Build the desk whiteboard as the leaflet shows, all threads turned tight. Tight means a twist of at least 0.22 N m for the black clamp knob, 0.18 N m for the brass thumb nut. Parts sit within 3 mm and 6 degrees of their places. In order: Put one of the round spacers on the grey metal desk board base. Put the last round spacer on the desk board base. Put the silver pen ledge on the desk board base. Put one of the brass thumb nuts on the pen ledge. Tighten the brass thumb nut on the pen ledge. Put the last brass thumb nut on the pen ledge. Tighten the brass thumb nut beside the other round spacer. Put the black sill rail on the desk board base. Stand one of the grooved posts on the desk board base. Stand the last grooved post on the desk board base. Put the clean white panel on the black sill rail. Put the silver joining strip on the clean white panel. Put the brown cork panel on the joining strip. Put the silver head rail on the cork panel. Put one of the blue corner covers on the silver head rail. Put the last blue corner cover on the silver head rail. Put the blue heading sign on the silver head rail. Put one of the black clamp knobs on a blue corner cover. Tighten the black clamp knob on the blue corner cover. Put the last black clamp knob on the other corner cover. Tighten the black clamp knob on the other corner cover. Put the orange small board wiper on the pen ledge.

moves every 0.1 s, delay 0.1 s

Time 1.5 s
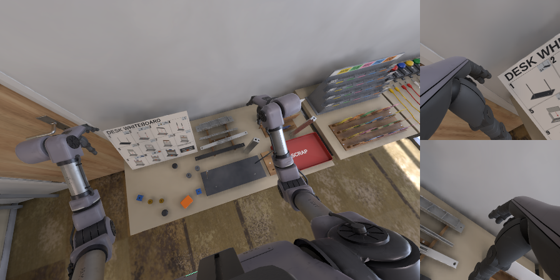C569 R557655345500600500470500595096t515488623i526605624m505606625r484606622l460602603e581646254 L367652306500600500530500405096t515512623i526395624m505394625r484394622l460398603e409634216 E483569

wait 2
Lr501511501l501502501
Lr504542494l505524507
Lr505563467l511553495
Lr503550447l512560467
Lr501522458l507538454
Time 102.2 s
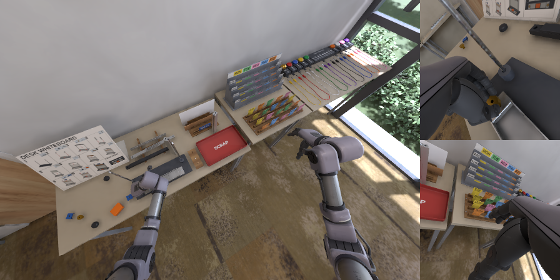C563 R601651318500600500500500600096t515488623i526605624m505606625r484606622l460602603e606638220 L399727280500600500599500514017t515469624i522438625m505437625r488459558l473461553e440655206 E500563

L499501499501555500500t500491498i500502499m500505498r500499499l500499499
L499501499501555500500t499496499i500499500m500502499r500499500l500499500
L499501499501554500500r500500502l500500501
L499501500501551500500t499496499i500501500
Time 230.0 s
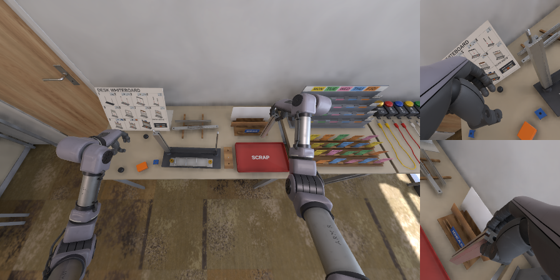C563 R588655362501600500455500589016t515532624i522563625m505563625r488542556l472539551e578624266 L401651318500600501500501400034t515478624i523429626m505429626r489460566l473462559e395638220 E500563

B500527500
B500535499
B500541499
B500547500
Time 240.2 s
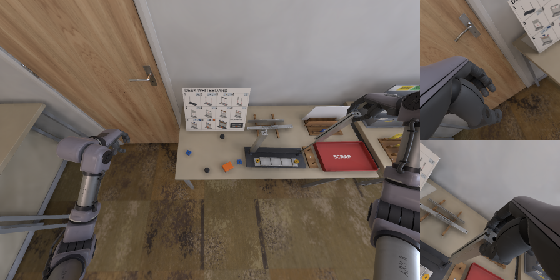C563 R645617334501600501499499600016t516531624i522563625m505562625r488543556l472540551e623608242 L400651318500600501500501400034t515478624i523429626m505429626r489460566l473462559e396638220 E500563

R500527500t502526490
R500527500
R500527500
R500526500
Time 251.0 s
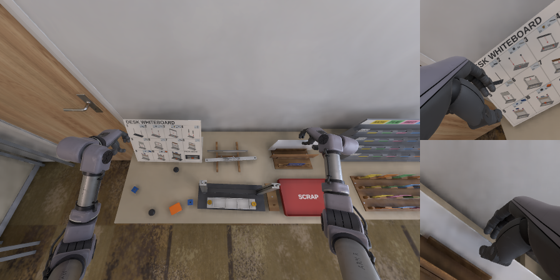C563 R634682340500600508494492599022t515529624i522565625m505565625r489540566l473537560e605632238 L400651318500600501500501400034t515478624i523429626m505429626r489460566l473462559e396638220 E500563

R500506500
R500502500
hold
Rt500501500i500499500m500498500
Rt500504500i500495500m500495500
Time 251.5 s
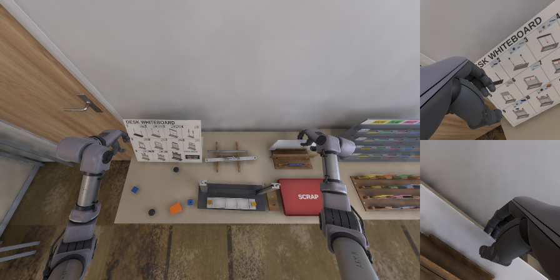C563 R634684340500600509494491599021t515529624i522565625m505565625r489540566l473537560e604632239 L401651318500600501500501400034t515478624i523429626m505429626r489460566l473462559e396638220 E500563

Rm500495500
Rt500504500i500495500m500495500
Rt500504500i500495500m500495500
Ri500495500m500495500
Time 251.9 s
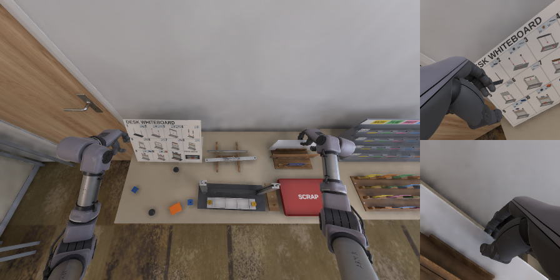C563 R634684340500600509494491599012t515533624i522560625m505559625r489540566l473537560e604632239 L401651318500600501500501400034t515478624i523429626m505429626r489460566l473462559e396638220 E500563

Rt500504500i499495500m500495500
Rt500504500i499495500m500495500
Rt500504500i499495500m500495500
Rt499500500i500498500m500499500
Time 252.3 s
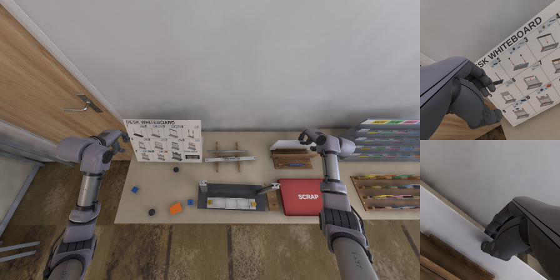C563 R634684340500600509494491599002t515537624i521554626m505553626r489540566l473537560e604632239 L401651318500600501500501400034t515478624i523429626m505429626r489460566l473462559e396638220 E500563

Rt501510496i500495497m500495497r500500499l500500498
Rt502521491i499490495m500491494r500500497l500500497
R500499500t504528487i499487493m500488492
R500494500t503526488i499487494r500500497l500500497
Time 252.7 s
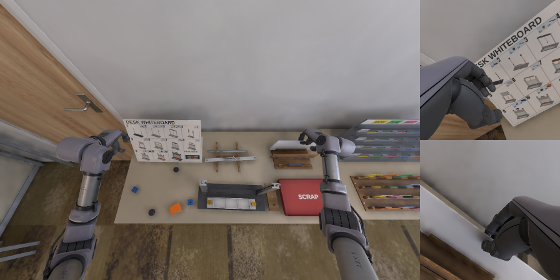C563 R634684340500600508494492599000t515539624i521553625m505552625r489540564l473538558e604632239 L401651318500600501500501400034t515478624i523429626m505429626r489460566l473462559e396638220 E500563

R500488500m500488493r500500497
R500479501l500500498
R500471501i499486494r500500497l500500498
R500473500
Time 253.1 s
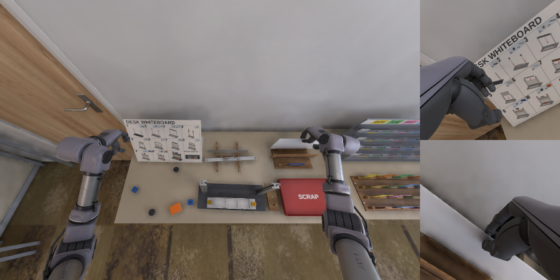C563 R634678340500600509494491599000t515539623i521553625m505552625r489540561l473538555e605632238 L400651318500600501500501400034t515478624i523429626m505429626r489460566l473462559e396638220 E500563

R501479500r500501497l500501498
R500489500
hold
Rt504525489r500501498l500501498
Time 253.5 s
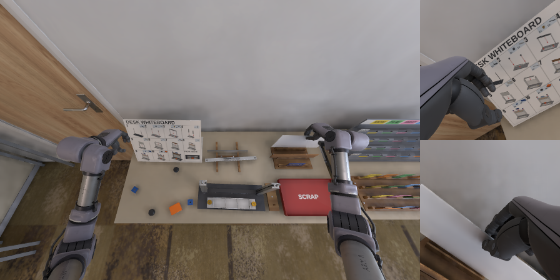C563 R634670340500600509494492599000t515539623i521553625m505552625r488541558l473538553e608630237 L401651318500600501500501400034t515478624i523429626m505429626r489460566l473462559e396638220 E500563

hold
R500498501
R497492500
R494484499
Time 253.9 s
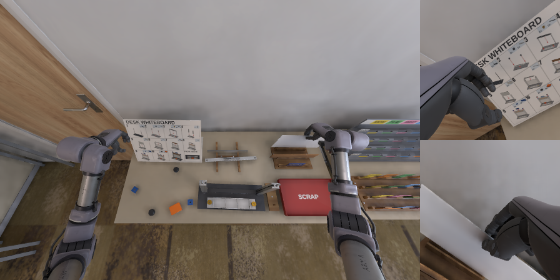C563 R634670340500600508494492599000t515539623i521553625m505552625r488542556l472539551e608630237 L400651318500600501500501400034t515478624i523429626m505429626r489460566l473462559e396638220 E500563

R489472497
R484460496500501500500
R482455496
R481453496
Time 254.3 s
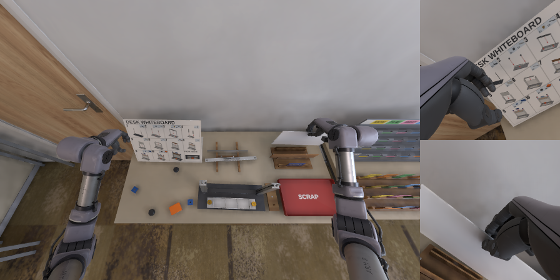C563 R628656339500600509495491599000t515539623i521553625m505552625r488542556l472539551e610629235 L401651318500600501500501400034t515478624i523429626m505429626r489460566l473462559e396638220 E500563

R481452496
R481452496
R481452496500501501500
R481451496
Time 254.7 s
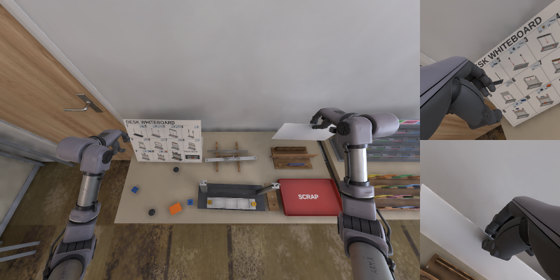C563 R619635337500600509495491599000t515539623i521553625m505552625r488542556l472539551e613626236 L400651318500600501500501400034t515478624i523429626m505429626r489460566l473462559e396638220 E500563

R481452496
R481452497499500500500
R481453497499501500500
R482456496
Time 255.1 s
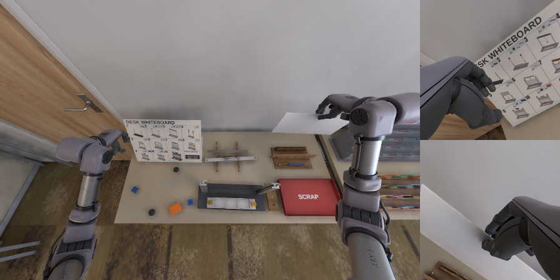C563 R611614335500600509496491600000t515539623i521553625m505552625r488542556l472539551e612622244 L401651318500600501500501400034t515478624i523429626m505429626r489460566l473462559e396638220 E500563

R487467497
R492478498500500500500
R496490499
hold
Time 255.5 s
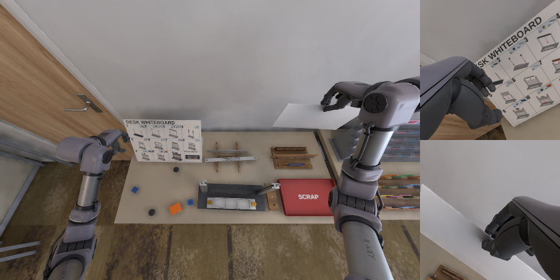C563 R606601334500600509497491600000t515539623i521553625m505552625r488542556l472539551e607618254 L401651318500600501500501400034t515478624i523429626m505429626r489460566l473462559e396638220 E500563

hold
hold
B499501500
B497504500
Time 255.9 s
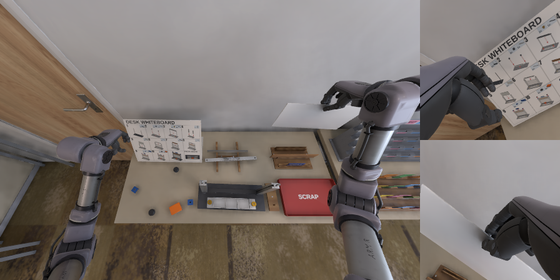C563 R606601334500600509497491600000t515539623i521553625m505552625r488542556l472539551e607618254 L401651318500600501500501400034t515478624i523429626m505429626r489460566l473462559e396638220 E500563

B492511500
B485519500
B479527500
B473534501
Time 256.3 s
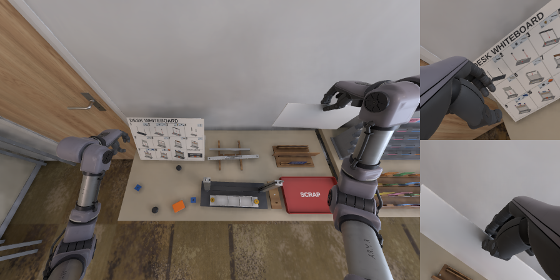C563 R606601334500600509497491600000t515539623i521553625m505552625r488542556l472539551e608618255 L401651318500600501500501400034t515478624i523429626m505429626r489460566l473462559e398638221 E500563

B469540501
B465544500
B463547500
B460551500
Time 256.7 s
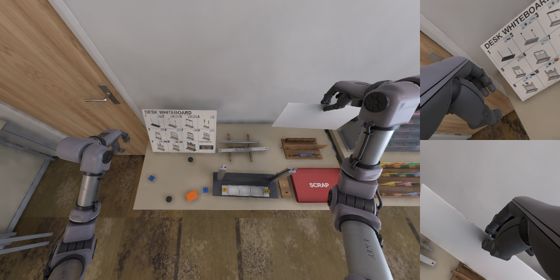C563 R606601334500600509497491600000t515539623i521553625m505552625r488542556l472539551e609618256 L401651318500600501500501400034t515478624i523429626m505429626r489460566l473462559e399638222 E500563

B459552501
B459553501
B460551501
B461549500
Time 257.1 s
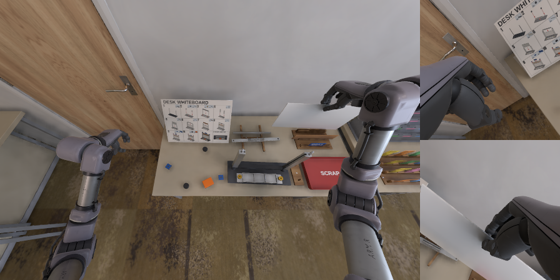C563 R606601334500600509497491600000t515539623i521553625m505552625r488542556l472539551e610618256 L400651317500600501500501400034t515478624i523429626m505429626r489460566l473462559e399638222 E500563

B463547500
B467542500
B471537501
B476530501
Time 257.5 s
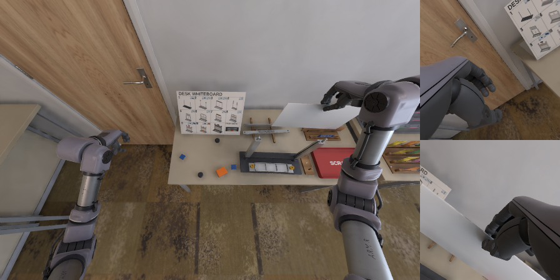C563 R606601334500600509497491600000t515539623i521553625m505552625r488542556l472539551e609618256 L400651317500600501500501400034t515478624i523429626m505429626r489460566l473462559e398638221 E500563

B482524500
B487517500
B493508500
hold
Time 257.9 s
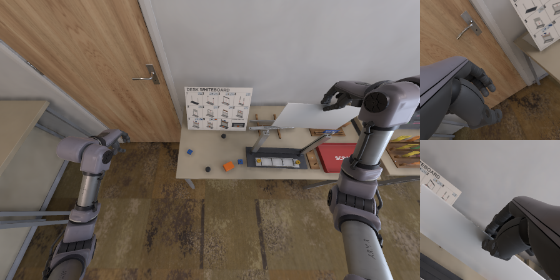C563 R606601334500600509497491600000t515539623i521553625m505552625r488542556l472539551e607618255 L400651318500600501500501400034t515478624i523429626m505429626r489460566l473462559e397638220 E500563

hold
hold
hold
hold
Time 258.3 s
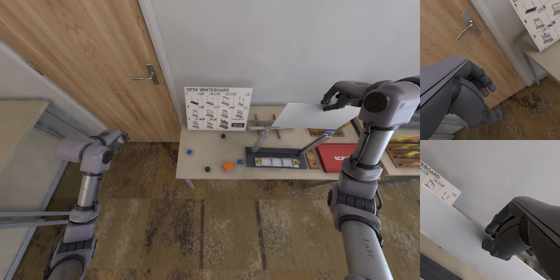C563 R606601334500600509497491600000t515539623i521553625m505552625r488542556l472539551e607618254 L400651318500600501500501400034t515478624i523429626m505429626r489460566l473462559e396638220 E500563

hold
R502505500
R505511500
R506516500
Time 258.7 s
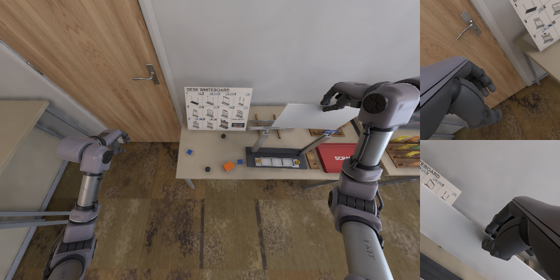C563 R606603334500600509497491600000t515539623i521553625m505552625r488542556l472539551e607618253 L400651318500600501500501400034t515478624i523429626m505429626r489460566l473462559e396638220 E500563

R505518501500500501500
R503517501499499501500
R501515501499499501500
R500513501500499501500
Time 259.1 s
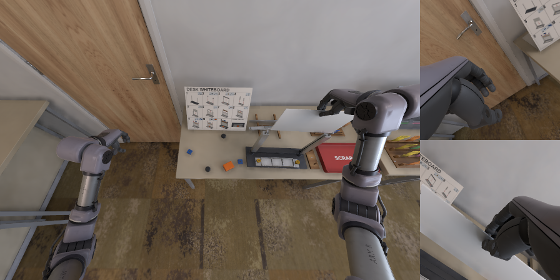C563 R608610334499600508496492600000t515539623i521553625m505552625r488542556l472539551e610620248 L401651318500600501500501400034t515478624i523429626m505429626r489460566l473462559e396638220 E500563

R500512500i499485493m500489494r500501500l500501500
R500507500
hold
hold
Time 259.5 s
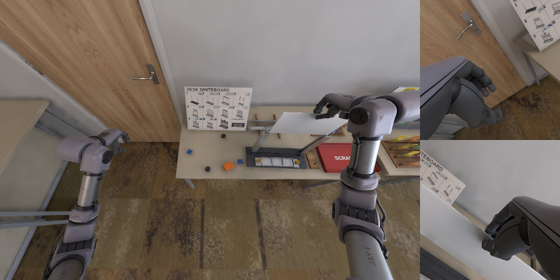C563 R608615334498600508496492600000t515539623i521553625m505552625r488543556l472540551e610622246 L400651318500600501500501400034t515478624i523429626m505429626r489460566l473462559e396638220 E500563

hold
hold
hold
hold
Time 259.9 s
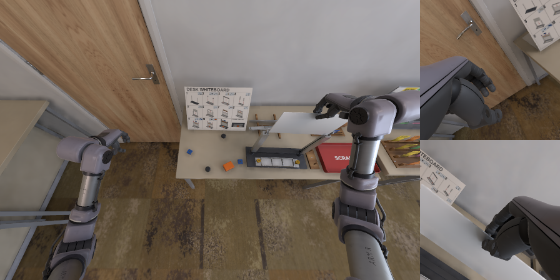C563 R608615334498600508496492600000t515539623i521553625m505552625r488543556l472540551e610622246 L401651318500600501500501400034t515478624i523429626m505429626r489460566l473462559e396638220 E500563

R501499501
hold
hold
hold
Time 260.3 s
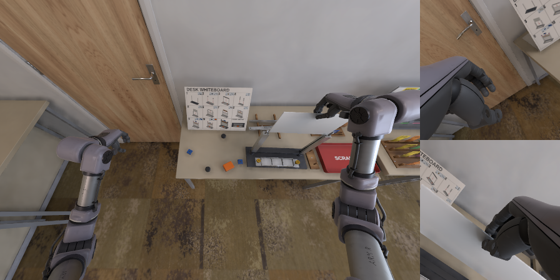C563 R608615335498600508496492600000t515539623i521553625m505552625r488543556l472540551e610622246 L401651318500600501500501400034t515478624i523429626m505429626r489460566l473462559e396638220 E500563

R500503500500500502500
R501505500500500503500
R502506499
R502504500
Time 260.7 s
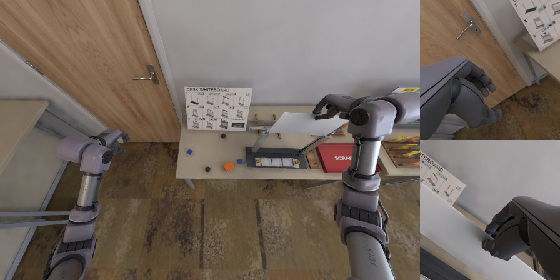C563 R609616334496600508496492600000t515539623i521553625m505552625r488543556l472540551e611622245 L401651318500600501500501400034t515478624i523429626m505429626r489460566l473462559e396638220 E500563

R503503500
R503502500
R501501500500499499500
R498502500500499498500
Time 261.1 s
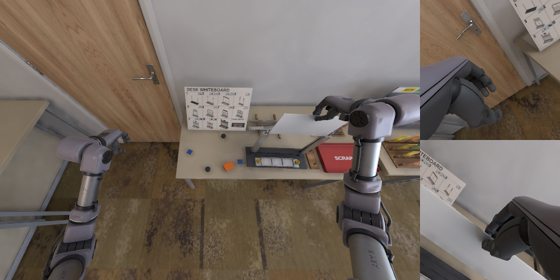C563 R609618334496600508495492600000t515539623i521553625m505552625r488543556l472540551e612622243 L401651318500600501500501400034t515478624i523429626m505429626r489460566l473462559e396638220 E500563

R496502500500500498500
R496502500
R498501501500500499500
hold
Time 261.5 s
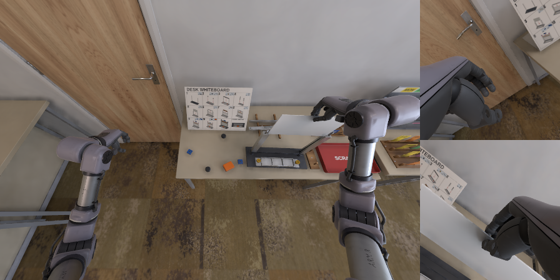C563 R608619334498600508495492600000t515539623i521553625m505552625r488543556l472540551e610624244 L400651318500600501500501400034t515478624i523429626m505429626r489460566l473462559e396638220 E500563

hold
hold
R500507500
R500516500
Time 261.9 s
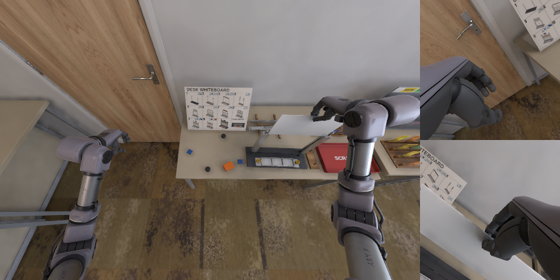C563 R608619335498600508495492600000t515539623i521553625m505552625r488543556l472540551e610624244 L401651318500600501500501400034t515478624i523429626m505429626r489460566l473462559e396638220 E500563

R500523499
R500526500
R500528500
R500528500
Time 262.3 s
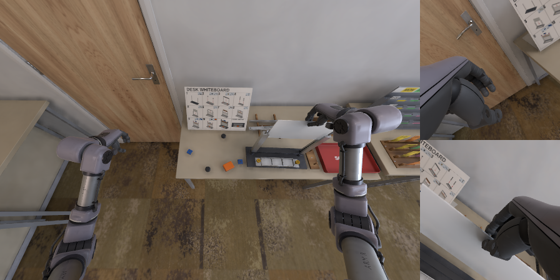C563 R608630335498600508495492600000t515539623i521553625m505552625r488543556l472540551e609628240 L401651318500600501500501400034t515478624i523429626m505429626r489460566l473462559e396638220 E500563

R500528500
R500528500
R500528500
R500528500
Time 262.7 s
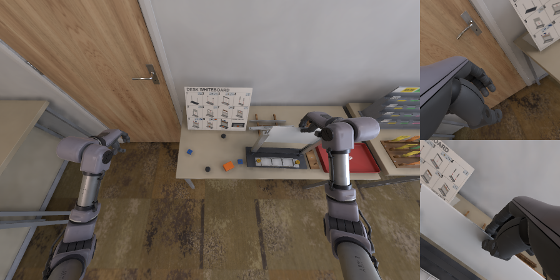C563 R608642334498600508495492600000t515539623i521553625m505552625r488543556l472540551e606632235 L400651318500600501500501400034t515478624i523429626m505429626r489460566l473462559e396638220 E500563

R500528500
R500527500
R500528500
R500527500
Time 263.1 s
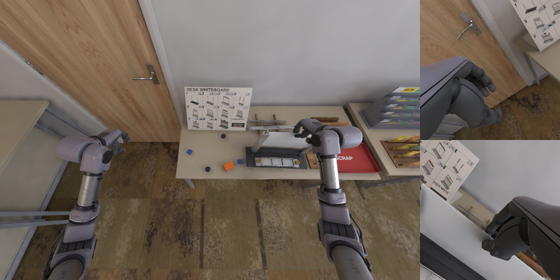C563 R608655334498600508495492600000t515539623i521553625m505552625r488543556l472540551e603636231 L400651318500600501500501400034t515478624i523429626m505429626r489460566l473462559e396638220 E500563

R500528500
R500527500
R500523500
R500517500
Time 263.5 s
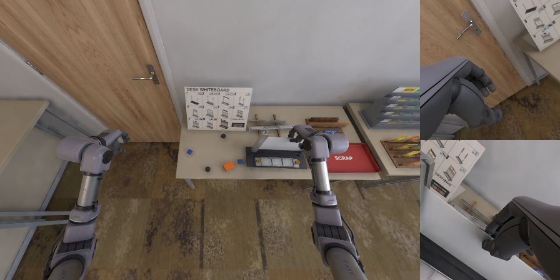C563 R608667334498600507495492600000t515539623i521553625m505552625r488543556l472540551e599640229 L401651318500600501500501400034t515478624i523429626m505429626r489460566l473462559e396638220 E500563

R500512500
R500508500
hold
hold
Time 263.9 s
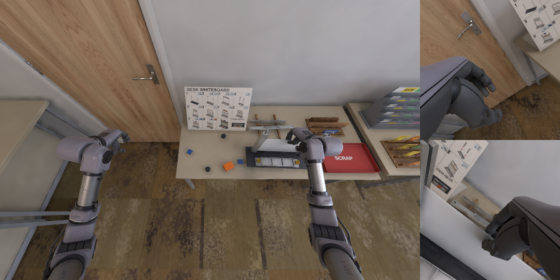C563 R608672334498600508495492600000t515540623i521553625m505552625r488543556l472540551e597641228 L401651318500600501500501400034t515478624i523429626m505429626r489460566l473462559e396638220 E500563

hold
R500502500t502513495i499492497m500494497
Rt500499500i500499500m500499500
Ri500501500m500501500
hold
Rt500500499i500501500m500501500
